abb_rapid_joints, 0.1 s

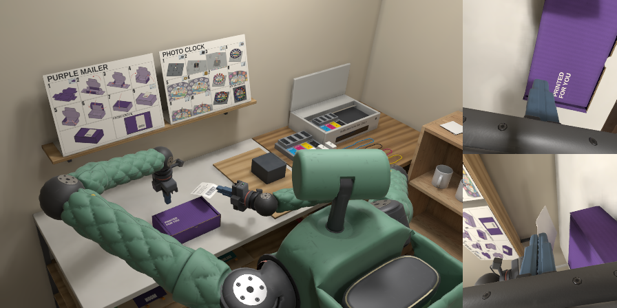R joints 56 58 -82 127 156 47 2, 748 -156 142, 93 36 -11, -10 -4 -99, 0. L joints 103 29 -115 97 100 -64 -26, 810 45 132, 3 -12 -99, -100 -1 -3, 0. Torso joints 711. Base. Camera -456 705 1285, 67 -50 -55, -58 -81 4
T_ROB_R: MoveAbsJ [55.9,57.8,-81.6,126.8,155.7,47.4,1.9], vmax, fine, tool0;
T_ROB_R: g_MoveTo 0.0;
T_ROB_L: MoveAbsJ [102.8,29.5,-114.6,97.1,100.2,-63.5,-26.3], vmax, fine, tool0;
T_ROB_L: g_MoveTo 0.0;
Set_torso [710.9];
Set_base [0.0,0.0,0.0];

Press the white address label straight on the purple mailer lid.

T_ROB_R: MoveAbsJ [52.9,49.6,-80.5,127.9,154.9,63.3,-1.7], vmax, fine, tool0;
T_ROB_R: g_MoveTo 0.3;
T_ROB_L: MoveAbsJ [102.9,29.5,-114.6,97.2,100.2,-63.6,-26.2], vmax, fine, tool0;
T_ROB_L: g_MoveTo 0.2;
